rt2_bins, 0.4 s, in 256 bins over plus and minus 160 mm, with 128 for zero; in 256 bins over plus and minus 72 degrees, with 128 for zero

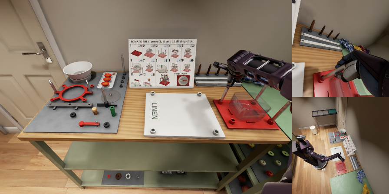R 554 -558 140, 2 -6 -100, 50 -87 6, 6, tips 12 30 104, 21 48 105, 5 47 105, -9 36 47, -18 35 43. Base. Head -14 41. Camera 133 -24 531, 73 -18 -66, -24 -97 0

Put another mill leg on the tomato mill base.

0 127 128 125 128 128 128 255 128 128 128 128 128 128 128 128 128 128 128 128 128 128 128 128 128 128 128 128
